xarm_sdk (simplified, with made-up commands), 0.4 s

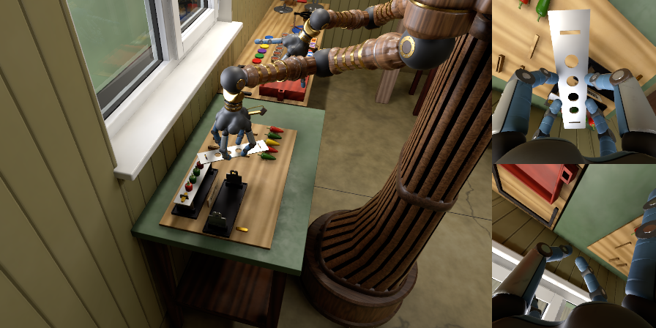R 610 -222 253, 55 2 -83, 1 100 3, 16, tips 0 -18 179, 146 0 157, 0 18 179, -146 0 157. L 592 322 173, 0 0 -100, -100 6 0, 68, tips 0 41 179, 48 -6 179, 4 -47 179, -44 4 178. Camera 186 1207 981, 27 -69 -67, -92 -39 2
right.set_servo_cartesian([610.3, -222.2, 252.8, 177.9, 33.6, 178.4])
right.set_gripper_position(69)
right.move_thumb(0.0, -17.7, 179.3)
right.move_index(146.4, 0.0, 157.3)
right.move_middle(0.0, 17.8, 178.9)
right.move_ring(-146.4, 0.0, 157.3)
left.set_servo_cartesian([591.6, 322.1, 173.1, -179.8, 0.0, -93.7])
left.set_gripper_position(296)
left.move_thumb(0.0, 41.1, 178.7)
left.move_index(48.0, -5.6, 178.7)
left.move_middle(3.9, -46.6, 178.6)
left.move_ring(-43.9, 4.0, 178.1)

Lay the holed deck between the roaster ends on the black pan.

right.set_servo_cartesian([610.2, -221.7, 252.8, 177.9, 33.6, 178.4])
right.move_thumb(0.0, -17.8, 179.3)
right.move_index(146.3, 0.0, 157.4)
right.move_middle(0.0, 17.6, 179.2)
right.move_ring(-146.3, 0.0, 157.4)
left.set_servo_cartesian([581.2, 366.1, 175.4, -180.1, 0.4, -76.2])
left.set_gripper_position(232)
left.move_thumb(0.0, 31.0, 175.2)
left.move_index(31.6, 0.0, 174.0)
left.move_middle(0.2, -31.9, 174.1)
left.move_ring(-30.4, 0.2, 173.4)
